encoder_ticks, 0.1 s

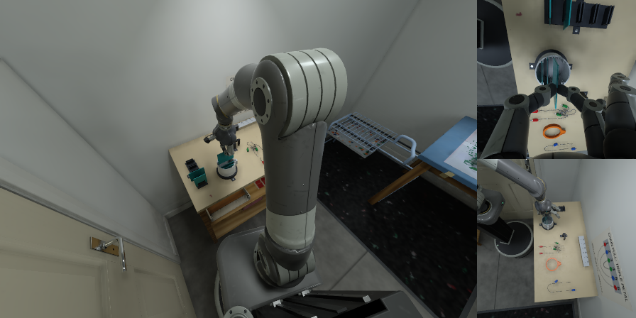R joints -4 15 3 113 -13 53 -25, 563 64 178, 11 4 -99, 95 29 12, 0, tips 0 -10 175, 30 106 172, 0 9 177, -30 94 176. Torso joints 772. Camera 14 137 777, 62 -16 -77, -25 -97 0
2005,2220,2083,3329,1897,2653,1765,0,0,-10,175,30,106,172,0,9,177,-30,94,176,772

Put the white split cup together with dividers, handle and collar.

2004,2221,2083,3330,1897,2651,1766,0,0,15,160,30,108,171,0,-31,151,-30,94,176,772
